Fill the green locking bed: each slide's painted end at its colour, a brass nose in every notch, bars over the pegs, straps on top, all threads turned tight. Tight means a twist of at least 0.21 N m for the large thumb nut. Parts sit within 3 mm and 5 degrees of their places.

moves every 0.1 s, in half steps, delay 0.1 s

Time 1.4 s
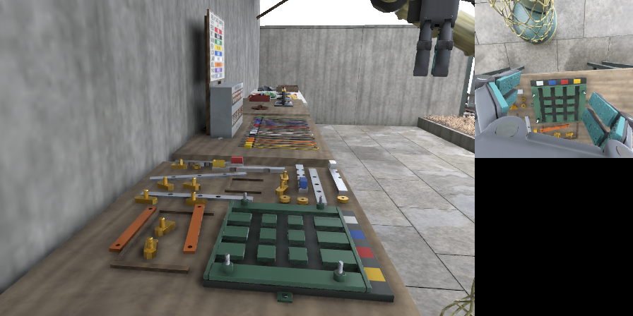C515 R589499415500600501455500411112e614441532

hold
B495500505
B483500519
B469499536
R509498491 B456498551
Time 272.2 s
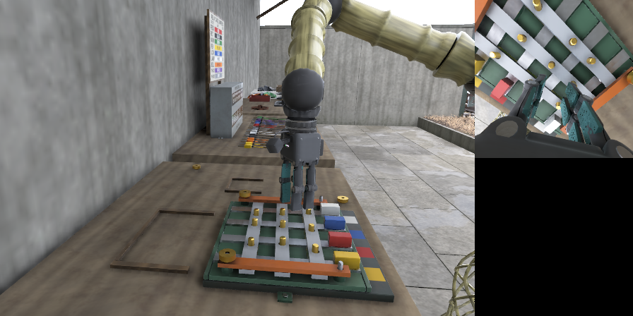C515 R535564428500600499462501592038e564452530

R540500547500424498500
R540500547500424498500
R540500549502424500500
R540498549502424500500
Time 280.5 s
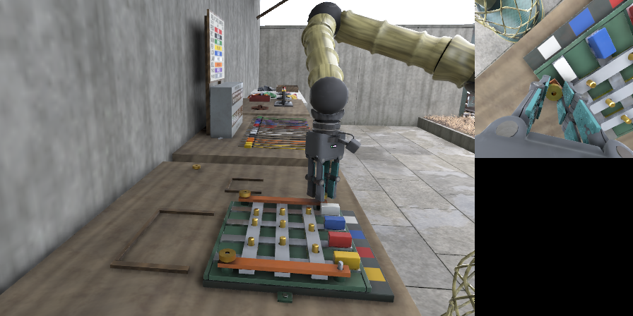C515 R553569451500600501409500458026e573459557

R500500500500604502500
R500500500500604502500e502490496
R500500500500604502500
R500500500500604502500
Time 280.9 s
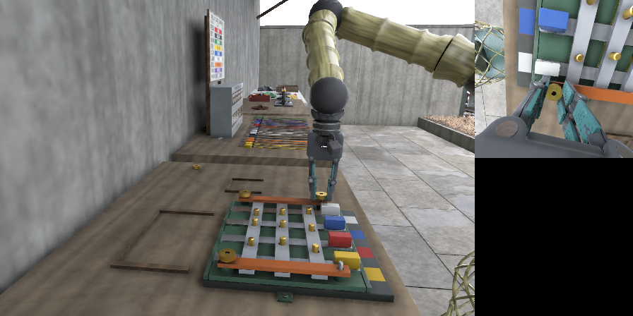C515 R553569451500600501407500536026e573456555

R500500500500604502500
R500500500500604502500
R500500500500606502500
R500500500500606500500e501484490
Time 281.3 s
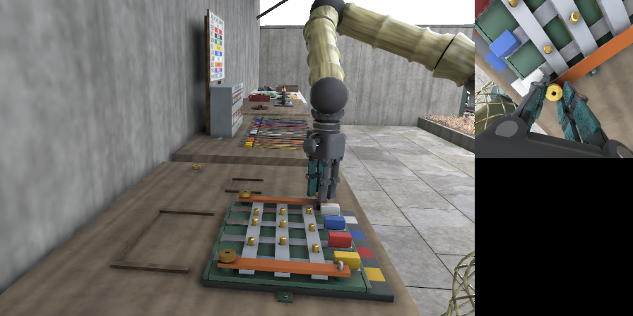C515 R553569451500600501459499591026e574452553

R500500500500604500500
R500500500500604502500
R500500500500604502500
R500500500500604500500e503482488
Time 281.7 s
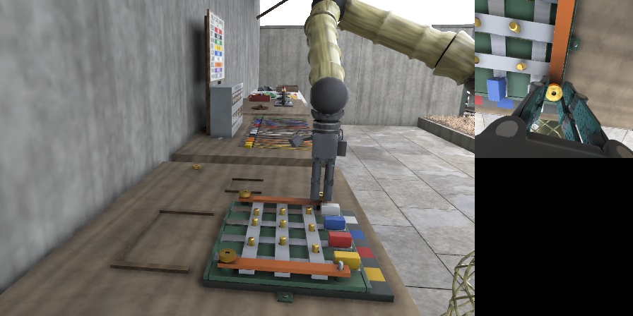C515 R553569451500600501536500593025e574448551

R500500500500604500500
R502500500500604502500e507458467
R500500500500578502500e511446457
R500500500502536500500
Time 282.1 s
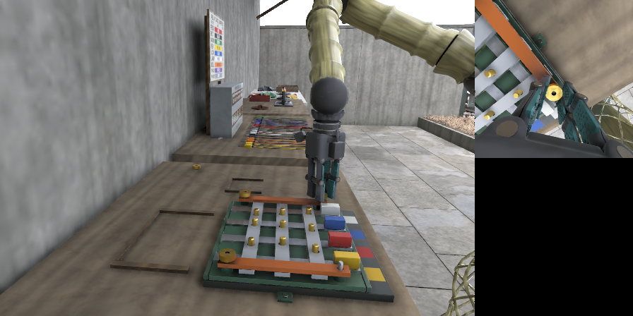C515 R553569451500600501592500540025e575442546

hold
R500500500500500500500
R500500500500498500513
R500500500500492500500
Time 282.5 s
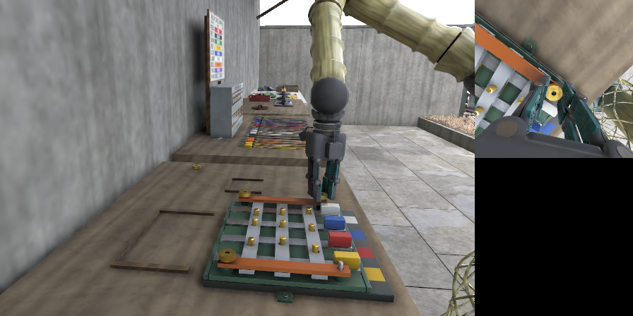C515 R553569451500600501597500525025e576438543

R500500500500482500500
R500500500500456500500
R502498500500424500500
R502498500500404500500
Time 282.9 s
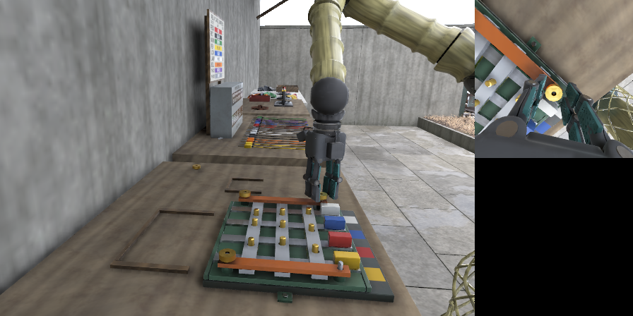C515 R553569451500600501591500541039e576439544

R500498498500398500500
R500498500502398498500
R500498500502398498500
R500498498500398500500
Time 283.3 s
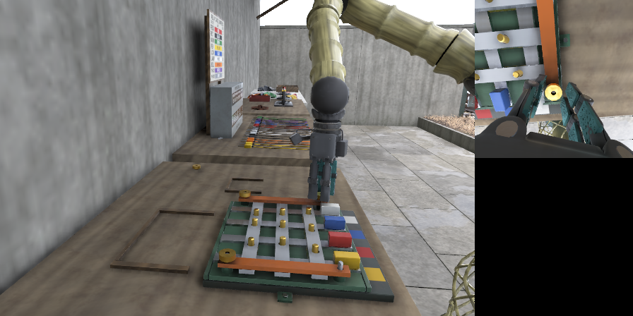C515 R553569451500600501539499592039e575444548

R500498498498398500500e498526520
R500498500500398500500
R500500502502398500500
R500500498500398498500
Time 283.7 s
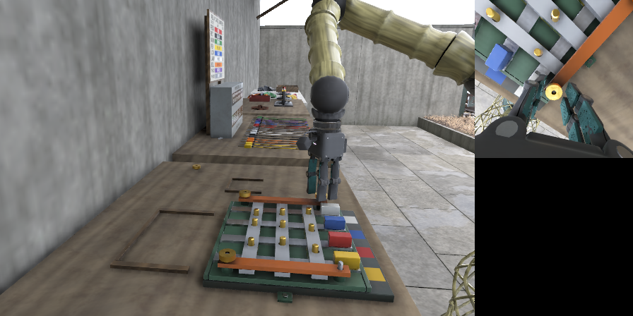C515 R553568452500600501464499593039e574449552

R502500498500398498500
R500500500500398500500e497524514
R500500500500398500500
R500500500500398500500
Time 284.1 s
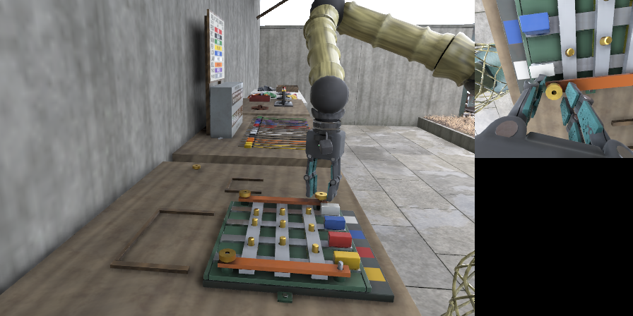C515 R553568451500600501409499541039e574453554

R502500498500396500500
R502500498502396500500
R500500500502398500500
R500500500500398498500e499520510
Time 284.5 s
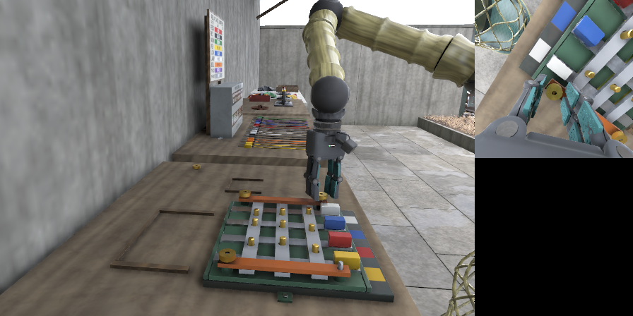C515 R553568451499600501406500465039e573456556

R500500500500398498500
R500500500500398500500
R500498500500398500500
R502498498502398500500
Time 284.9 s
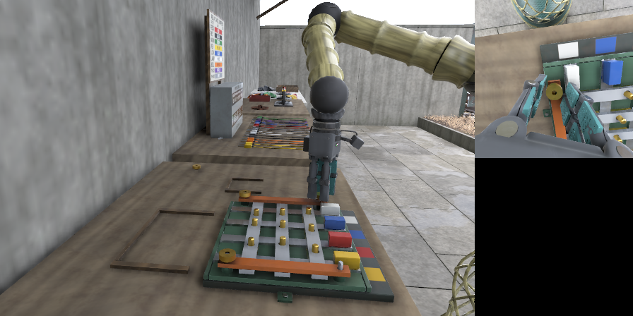C515 R553568452500600501457501410039e573459557

R500500498502398500500e496516504
R500500500500398498500
R500502500500398498500
R500500500500398500500
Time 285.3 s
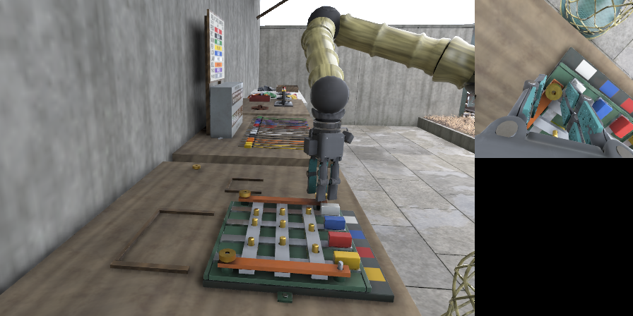C515 R553568451500600501532501405039e573463559

R502498498500398500500
R502498498500406500500
R500500500500442500500
R500502500500478500500
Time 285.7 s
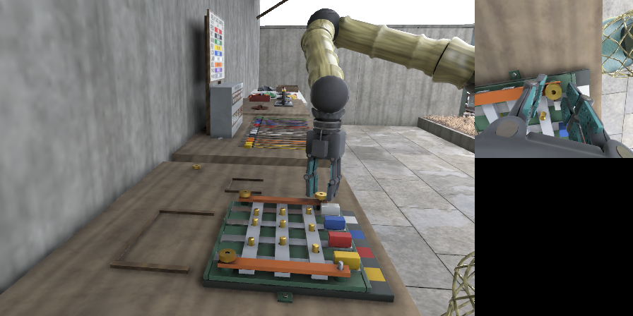C515 R553568451500600501588501453039e573464560

R500500500
hold
R500500500500504500462
R500500500500512500500
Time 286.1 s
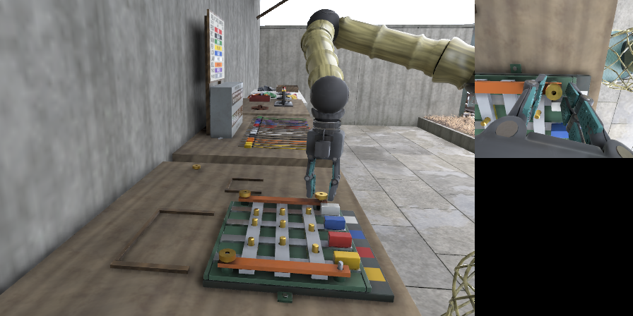C515 R553568451500600501592501462039e573464560

R500500498500526500500e498502500
R500500500500558500500
R500500500500588502500
R500500500502600502500
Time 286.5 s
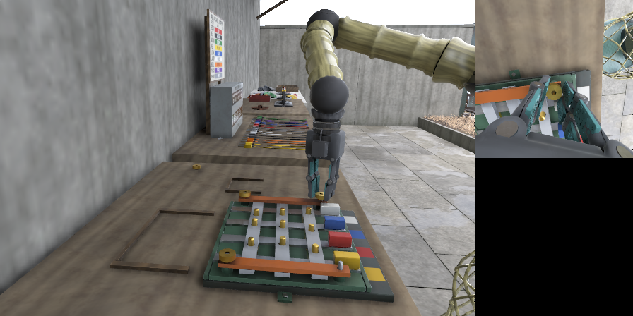C515 R553568451500600501581500441026e572464560

R500500500500602500500e502490496
R500500500500602500500
R500500500500604500500e500494494
R500500500500604500500
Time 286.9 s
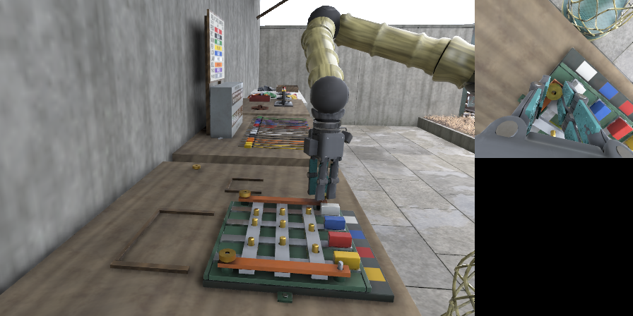C515 R553568451500600501508501400026e573461558

R500500500500602502500
R500500500500602502500
R500500500500604500500
R500500500500604500500e502490496
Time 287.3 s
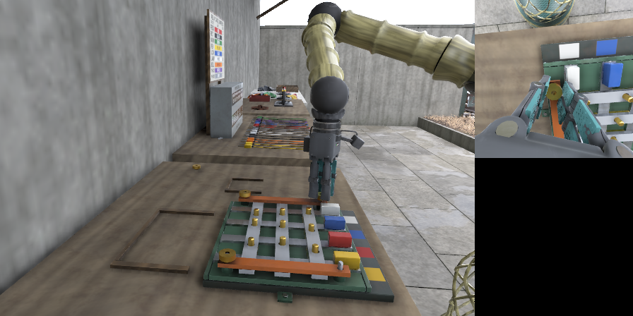C515 R553568451500600501444501417025e573459557

R500500500500602502500
R500500500500602502500
R500500500500604500500
R500500500500604500500e502488494
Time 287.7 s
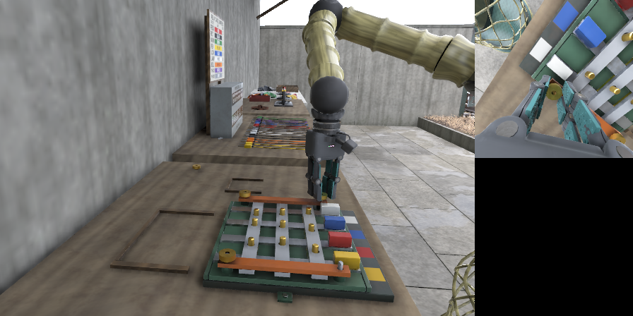C515 R553569451500600501402500481025e573456555

R500500500500602502500
R500500500500602502500
R500500500500602502500
R500500500500604502500
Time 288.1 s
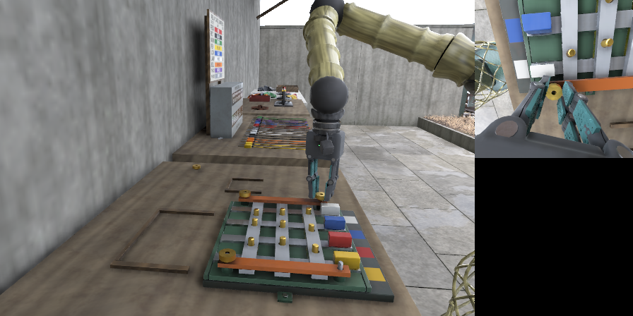C515 R553569451500600501417500555025e574453554

R500500500500604500500e501484490
R500500500500602500500
R500500500500602500500
R500500500500604502500
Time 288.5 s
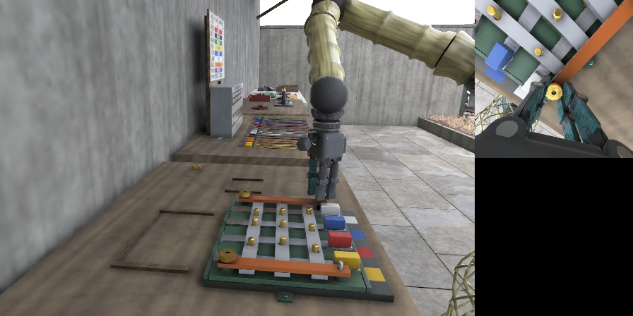C515 R553569451500600500479500598025e574449551

R500500500500604502500e505480484
R500500500500602500500
R500500500500602500500
R500500500500602500500
